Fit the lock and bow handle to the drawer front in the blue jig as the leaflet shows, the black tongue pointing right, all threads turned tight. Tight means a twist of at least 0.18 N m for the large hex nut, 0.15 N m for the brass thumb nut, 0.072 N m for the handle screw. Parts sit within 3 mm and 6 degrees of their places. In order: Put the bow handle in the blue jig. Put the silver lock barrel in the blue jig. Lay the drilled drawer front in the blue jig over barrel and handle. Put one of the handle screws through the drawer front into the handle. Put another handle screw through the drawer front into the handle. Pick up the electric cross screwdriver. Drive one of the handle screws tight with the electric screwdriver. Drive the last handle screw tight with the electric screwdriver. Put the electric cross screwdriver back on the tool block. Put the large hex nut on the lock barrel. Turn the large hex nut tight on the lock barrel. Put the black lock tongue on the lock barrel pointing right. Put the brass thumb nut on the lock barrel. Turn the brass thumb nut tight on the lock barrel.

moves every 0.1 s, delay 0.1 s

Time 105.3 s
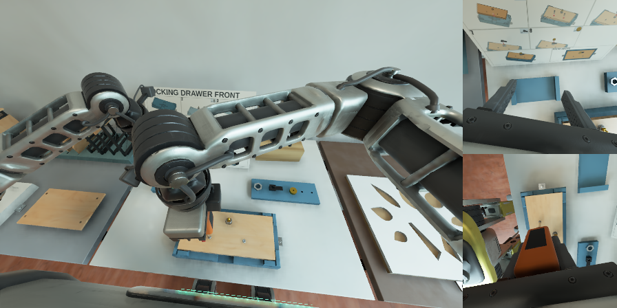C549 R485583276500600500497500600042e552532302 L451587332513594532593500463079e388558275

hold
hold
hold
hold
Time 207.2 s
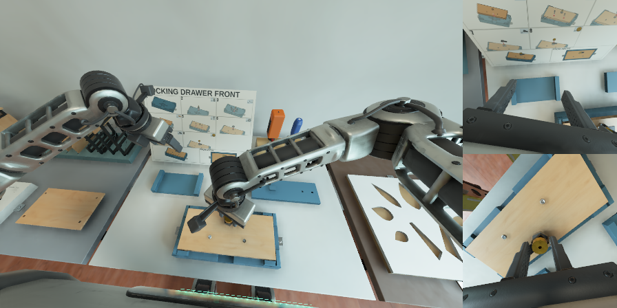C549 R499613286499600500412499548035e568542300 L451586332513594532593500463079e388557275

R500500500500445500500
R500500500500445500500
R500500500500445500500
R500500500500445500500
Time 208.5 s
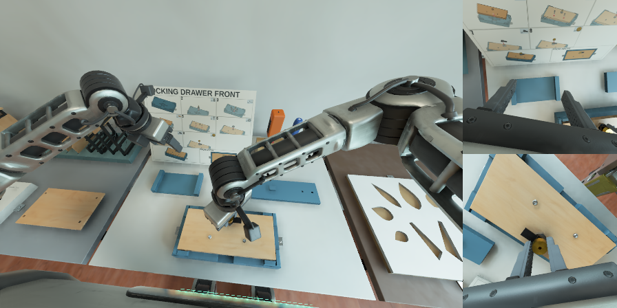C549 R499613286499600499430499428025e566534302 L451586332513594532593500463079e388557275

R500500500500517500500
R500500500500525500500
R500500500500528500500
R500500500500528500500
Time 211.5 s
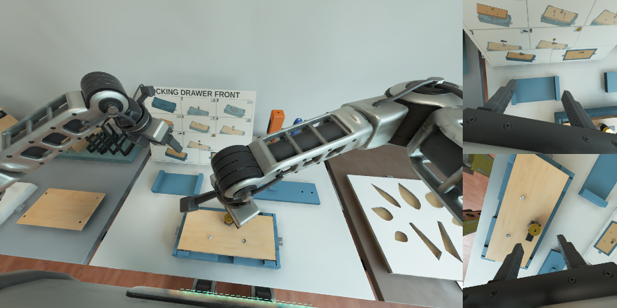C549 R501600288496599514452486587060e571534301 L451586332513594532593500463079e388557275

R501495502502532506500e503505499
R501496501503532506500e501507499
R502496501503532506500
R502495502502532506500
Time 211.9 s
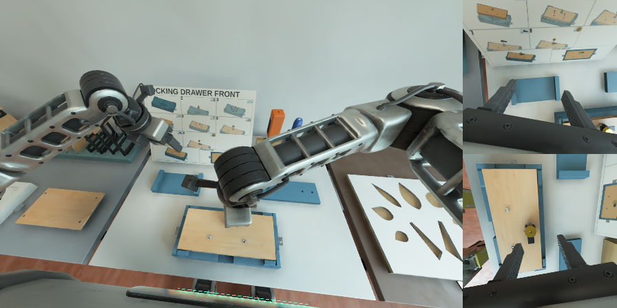C549 R501598289495598519498481598060e572537300 L451586332513594532593500463079e388558275

R502496502502532507500
R502496502502532507500
R502496502502532508500
R501495502501531509500
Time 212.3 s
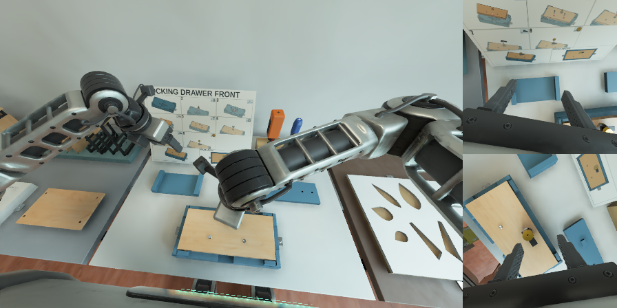C549 R502596290496597524545480587060e573540299 L451586332513594532593500463079e388557275

R501495502501531510500
R502496501502531510500
R502496501502531509500
R502495502502531509500e499507499
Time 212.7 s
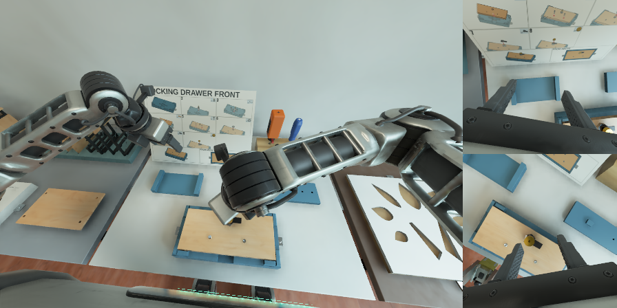C549 R503594290494596529581488557060e574545298 L451586332513594532593500463079e388557275

R502495502502531510500e498496501
R502496501502529509500e497497501
R501498501501518506500e498499500
R500500500500507502500
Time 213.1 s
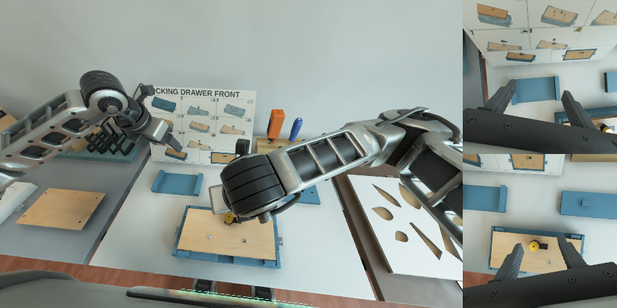C549 R504592291495594534598499518060e574545298 L451586332513594532593500463079e388557275

hold
hold
hold
hold
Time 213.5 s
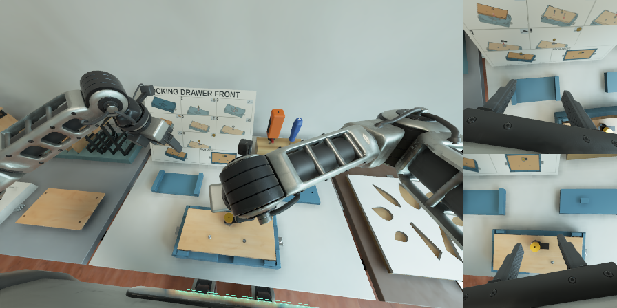C549 R504592291495594534599500516060e574545298 L451586332513594532593500463079e388557275

hold
hold
hold
hold
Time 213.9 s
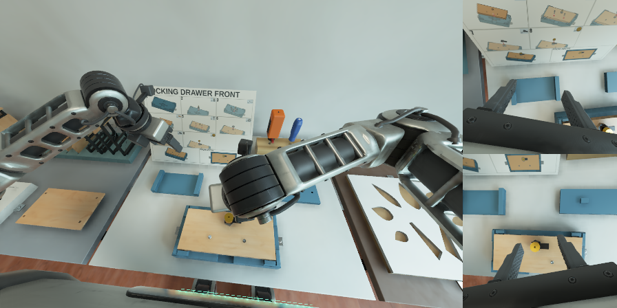C549 R504592291495594534599499516060e574545298 L451586332513594532593500463079e388557275

hold
hold
hold
hold
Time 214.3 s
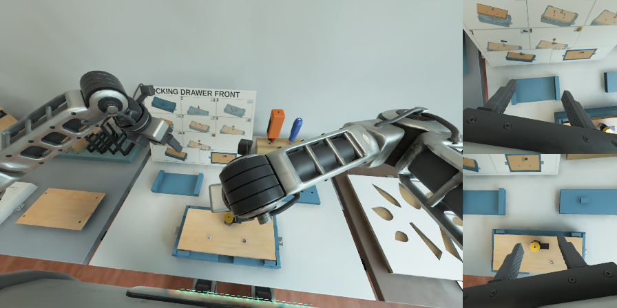C549 R504592291495594534599499516060e574545298 L451586332513594532593500463079e388557275

done
